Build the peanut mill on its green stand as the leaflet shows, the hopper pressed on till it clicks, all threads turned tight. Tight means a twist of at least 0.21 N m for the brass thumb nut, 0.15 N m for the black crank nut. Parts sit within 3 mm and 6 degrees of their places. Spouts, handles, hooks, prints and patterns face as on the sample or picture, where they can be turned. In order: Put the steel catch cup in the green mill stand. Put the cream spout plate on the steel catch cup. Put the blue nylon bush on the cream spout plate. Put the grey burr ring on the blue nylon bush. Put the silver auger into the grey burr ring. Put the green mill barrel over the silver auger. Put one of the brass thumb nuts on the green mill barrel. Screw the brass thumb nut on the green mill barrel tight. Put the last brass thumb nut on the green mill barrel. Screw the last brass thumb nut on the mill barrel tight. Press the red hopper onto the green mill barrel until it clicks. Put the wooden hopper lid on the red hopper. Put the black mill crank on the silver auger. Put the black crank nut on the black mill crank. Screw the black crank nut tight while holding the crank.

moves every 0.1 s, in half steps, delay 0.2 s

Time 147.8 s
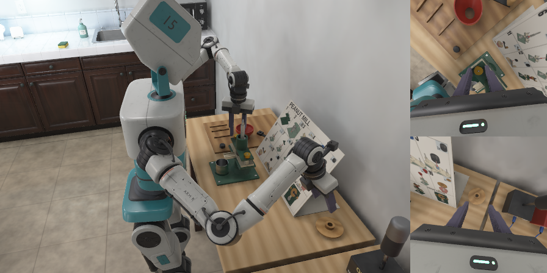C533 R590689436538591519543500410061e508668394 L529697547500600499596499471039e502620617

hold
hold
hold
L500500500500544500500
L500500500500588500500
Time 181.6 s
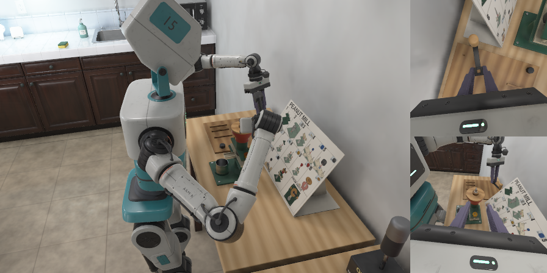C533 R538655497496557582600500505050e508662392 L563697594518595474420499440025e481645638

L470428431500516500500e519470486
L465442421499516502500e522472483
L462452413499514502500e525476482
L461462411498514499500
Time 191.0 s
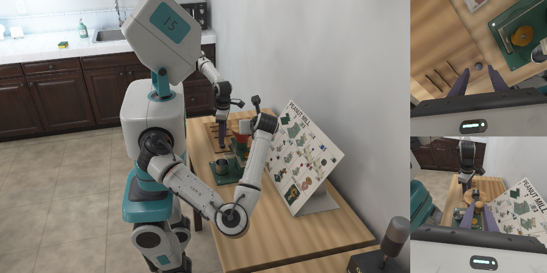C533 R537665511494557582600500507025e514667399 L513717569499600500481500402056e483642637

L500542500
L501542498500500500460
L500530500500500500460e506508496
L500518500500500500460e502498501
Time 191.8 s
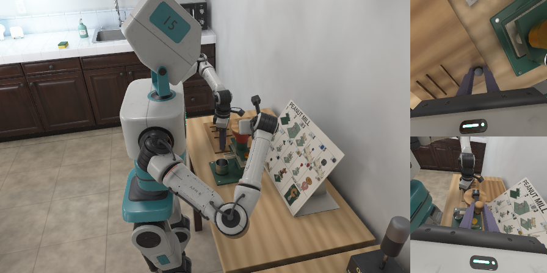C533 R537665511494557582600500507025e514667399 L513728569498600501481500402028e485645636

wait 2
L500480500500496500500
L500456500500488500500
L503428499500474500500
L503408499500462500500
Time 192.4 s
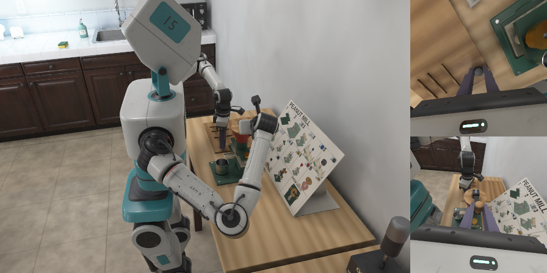C533 R537665511494557582600500507025e514667399 L513725569499600500483500401028e485645636

L500396500502456501500
L501392498502452501500
L502392494502450501500e503448488
L506394490502448501500e507442483
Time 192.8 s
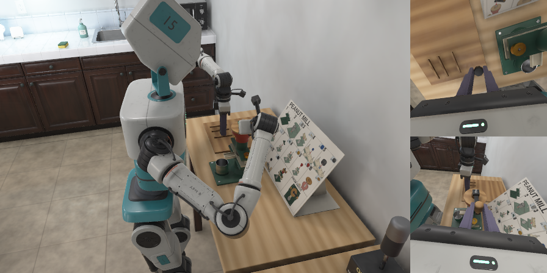C533 R537665511494557582600500507025e514667399 L514704569499600500512500401028e483638637

L512396477500444500500
L518402462500442500500
L526414446502442501500
L532424431502444501500
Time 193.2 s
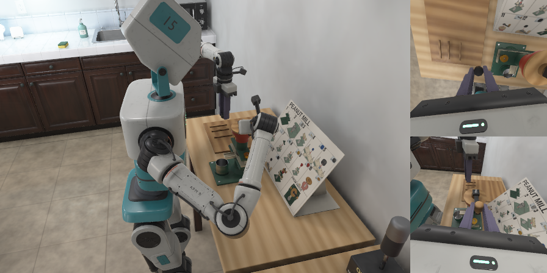C533 R537665511494557582600500507025e514667399 L516678564499600500556501417028e486623631

L537438420500446500500
L539452414498448499500
L540462413498446499500e536446417
L538470416501444498500
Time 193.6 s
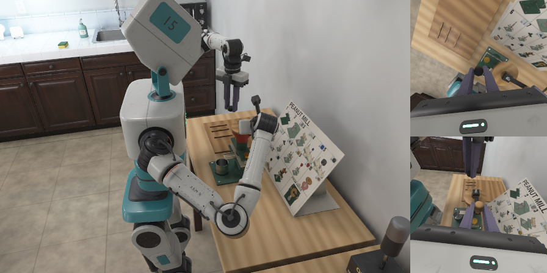C533 R537665511494557582600500507025e514667399 L523665550498600501582502442028e495613620

L535478426501456498500
L529490439499472497500
L520504463498486499500
L509512482
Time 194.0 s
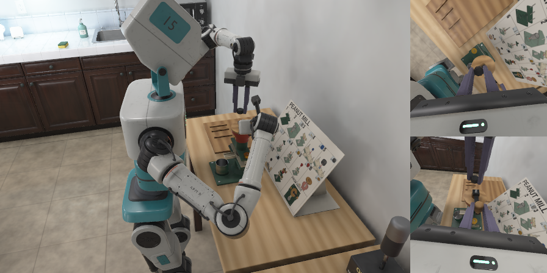C533 R537665511494557582600500507025e514667399 L530659532498600501597502474028e502603602

L503510493
hold
L499502502501500498500
L499500502
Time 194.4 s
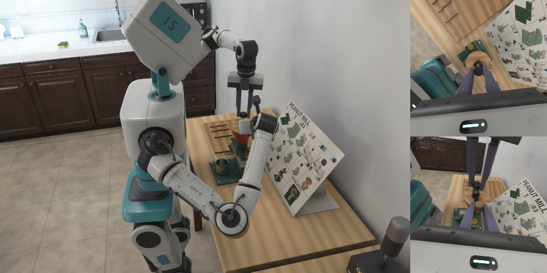C533 R537665511494557582600500507025e514667399 L532661528498600500598502478028e504603597

hold
hold
hold
L499500502499500502500
L500502506496500500500
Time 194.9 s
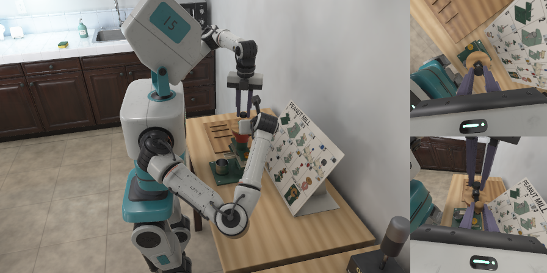C533 R537665511494557582600500507025e514667399 L532661528499600501598501478028e504603597

L501504509
L500506506
L500508500
L501508498
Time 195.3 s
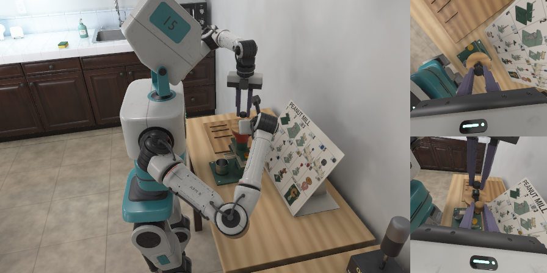C533 R537665511494557582600500507025e514667399 L532662530499600499598501478028e504604599

L500508500
L499510502
L500510500
L500508500
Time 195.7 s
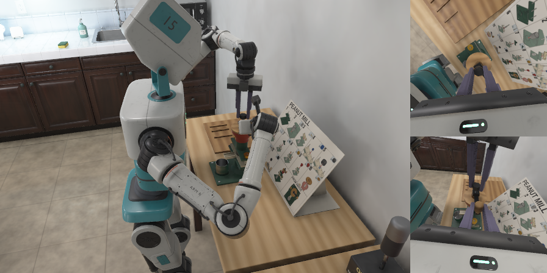C533 R537665511494557582600500507025e514667399 L532664530499600499598501478028e504604599

L500508500
L500510500
L500508500
L500504500
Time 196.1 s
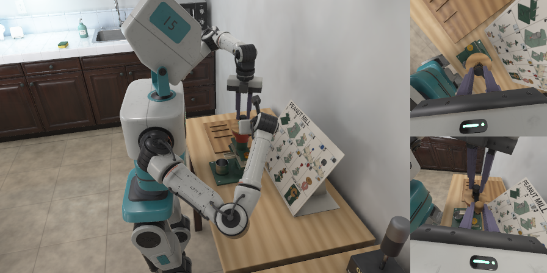C533 R537665511494557582600500507025e514667399 L532666530499600499598501478028e504605600

hold
hold
L500502500498542499500
L500502500498584499500
L500502500498600499500
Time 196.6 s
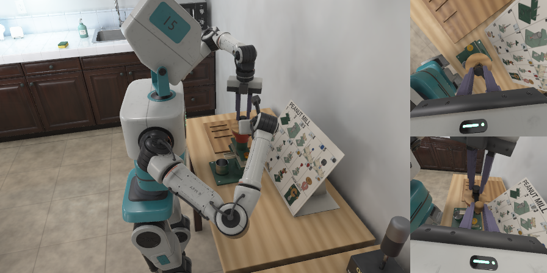C533 R537665511494557582600500507025e514667399 L532666530499600499597500475028e504605600

L500502500498602499500
L499502502498604499500
L499502502498604499500
L499502502498602499500
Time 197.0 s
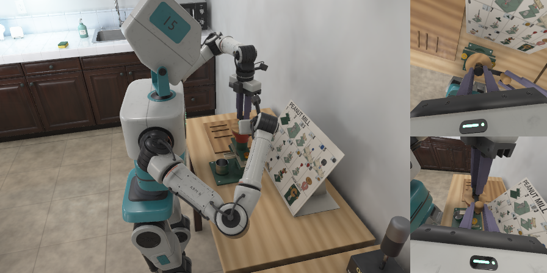C533 R537665511494557582600500508025e514667399 L532666530499600499554499416028e508611600

L499502502498602499500
L499502502498602499500e508520501
L499502502498602499500e498502504
L499502502498602499500
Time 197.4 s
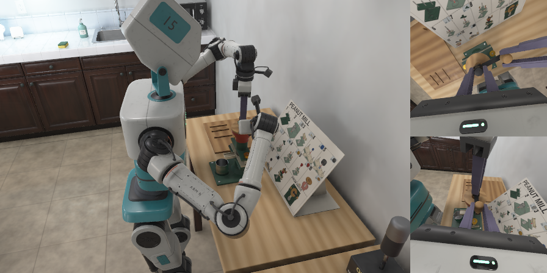C533 R537665512494557582600500508025e514667399 L532666530499600498480498402028e511617601

L499502502498602499500e504508502
L499502502498602499500e498500504
L499502502498602499500
L499502502498602499500e497498501
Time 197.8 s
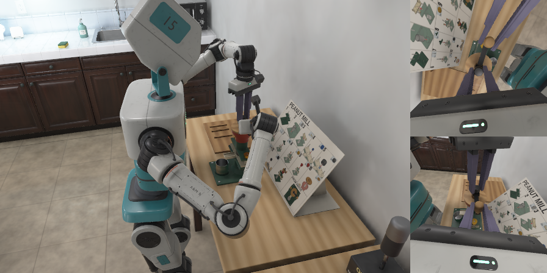C533 R537665512494557582600500507025e514667399 L532666530499600498412498452028e511618601

L499502502500602500500
L499502502500602500500e499498502
L501502503500602500500e497494501
L501502503500602500500e500500500
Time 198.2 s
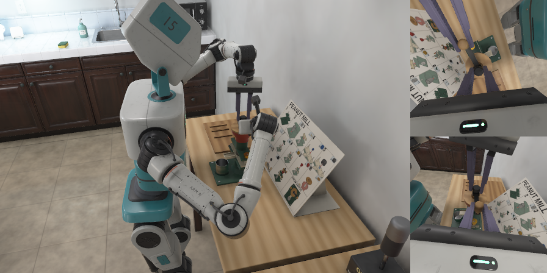C533 R537665512494557582600500507025e514667399 L532666530499600498401500517028e511618601

L501502503500602500500e500500500
L502502501500602500500
L500502500499602497500e498496499
L499502502499602497500
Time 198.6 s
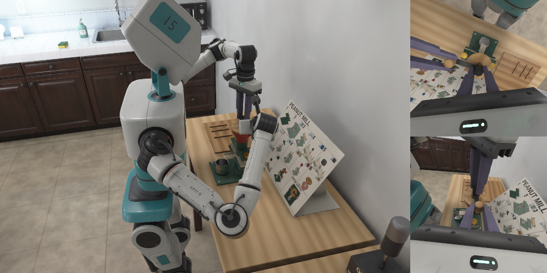C533 R538665512495557582600500507025e514667399 L533666530499600498441501581028e511617601

L499502502501596498511e504508500
L502502501500566500500
L502502501500532500500e498496499
L500502500500512500500
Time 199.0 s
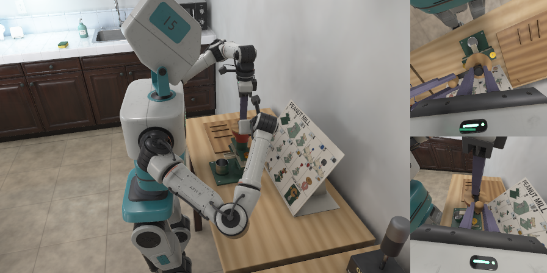C533 R537665511494557582600500507025e514667399 L532666530499600498513502599038e512619601

hold
hold
hold
hold
hold
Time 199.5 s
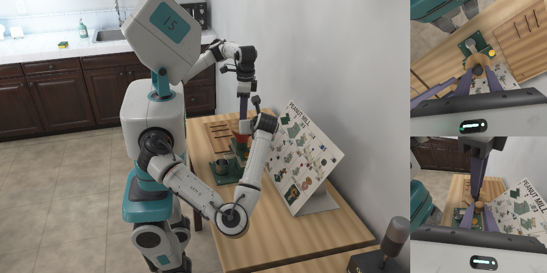C533 R537665511494557582600500507025e514667399 L532667530499600498518502598039e512618601

L500500500502458501500
L500500500501414503500
L500498500499398502500e483472504
L501498503502398501500
L499500502502398501500
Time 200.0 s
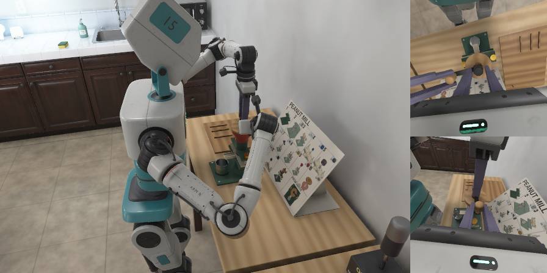C533 R537665511494557582600500507025e514667399 L532667530499600498477501597039e511617601

L498500499501398503500
L500500500499396502500e483472500
L500500500499396502500
L499500502502398501500
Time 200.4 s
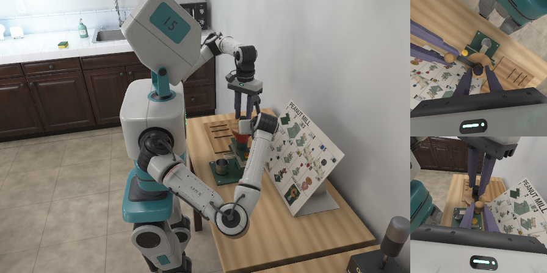C533 R537665511494557582600500507025e514667399 L532667530499600499416500554039e508611601

L500500500501398503500
L501500498501398503500e481470494
L500500500501398503500
L498500499502398501500
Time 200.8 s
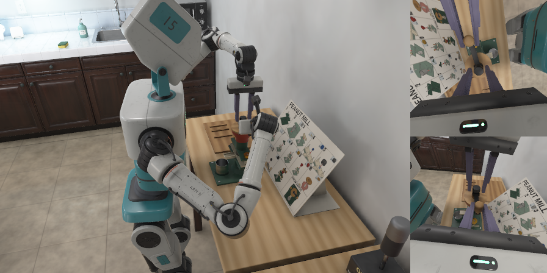C533 R537665511494557582600500507025e514667399 L532667530499600498402498479039e504605600

L498500499502398501500e478470491
L500500500502398501500
L500500500501398503500
L500500500499398502500e476470486
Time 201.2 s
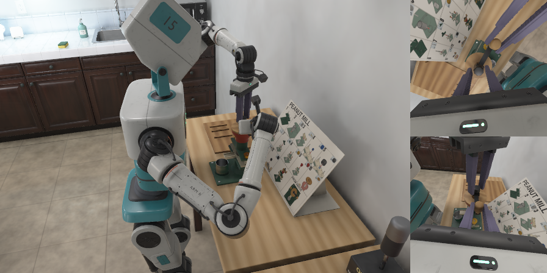C533 R537665511494557582600500507025e514667399 L532667530499600498444498417039e500599598

L500498500502398501500
L500498500502398501500
L503500499502396501500
L502500501501396503500e471468475
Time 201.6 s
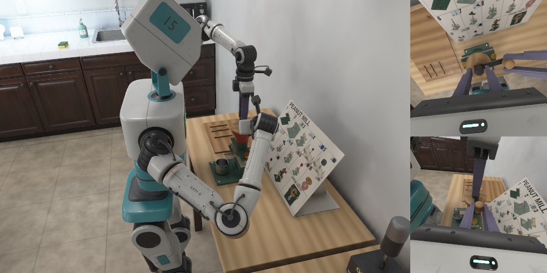C533 R537665511494557582600500507025e514667399 L532667530499600498518499402039e494592595

L500500500501398503500
L500500500502398501500e486484488
L500500500502404501461e499500502
L499500502501434503500
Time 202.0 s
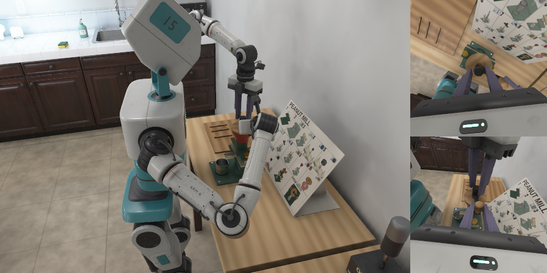C533 R537665511494557582600500507025e514667399 L532667530499600498582500443039e489586590

L500500500499466502500
L501500498500488500500
hold
L500500500
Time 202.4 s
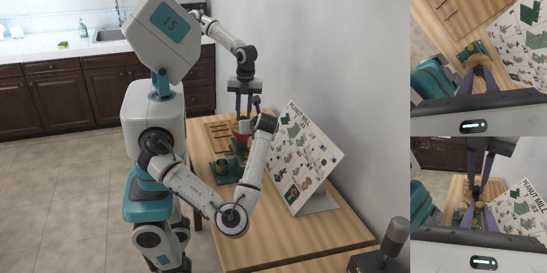C533 R537665511494557582600500507025e514667399 L532667530499600498598501482028e488585590

hold
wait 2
L500500500498544499500
L500500500499588497500
L500500500499604497500
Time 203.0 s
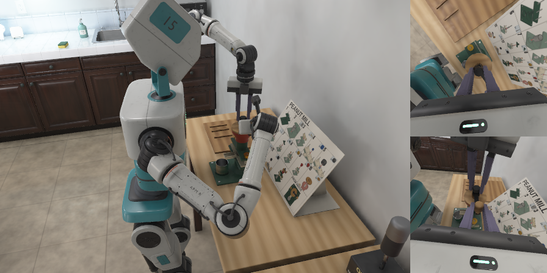C533 R537665511494557582600500507025e514667399 L532667530499600498598501478028e488585589

L500500500498606499500
L500500500498606499500
L500500500498604499500
L497500501498604499500
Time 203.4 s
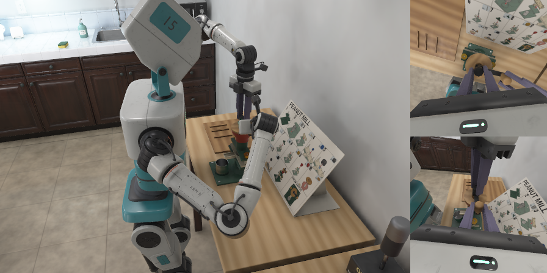C533 R537665511494557582600500507025e514667399 L532667530499600499553499415028e494591595

L497500501498606499500e520528515
L499500502498606499500
L499500502498606499500
L499500502498606499500
